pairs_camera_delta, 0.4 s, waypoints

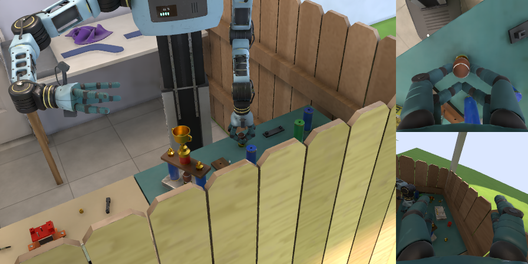R -227 -90 1007, 100 1 -2, -2 31 -95, 112, tips 19 -66 131, 19 66 131, -19 66 131, -19 -66 131. L 173 27 1532, 8 78 62, 100 -5 -6, 24, tips 19 19 130, 19 -21 131, -19 -5 125, -19 5 125. Base. Camera 1035, -8 -78 -62

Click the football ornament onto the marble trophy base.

R: position x=+0 y=+0 z=+0 rotation rx=-0.1 ry=+0.0 rz=+0.1 | L: position x=+5 y=-21 z=-25 rotation rx=+0.3 ry=-0.4 rz=-0.5 grip=-15 thumb thumb_x=+0 thumb_y=-23 thumb_z=-10 index index_x=+0 index_y=+37 index_z=-20 middle middle_x=+0 middle_y=+18 middle_z=-11 ring ring_x=+0 ring_y=-18 ring_z=-11 | base forward=+0 left=+0 turn_left=+0.0
